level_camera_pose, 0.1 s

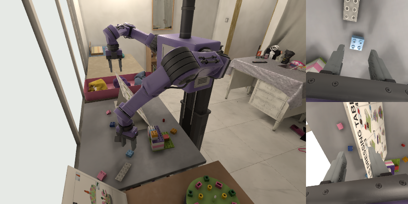R -234 324 914, 0 100 0, 97 0 24, 47. L -123 595 537, 1 100 0, -90 1 43, 51. Base. Camera 667, 0 53 85, 100 0 0
R442581478500600500597500524047 L469649384501600500410501543051 B500500500

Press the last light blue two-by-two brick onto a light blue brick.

L469653384500600500410500544051
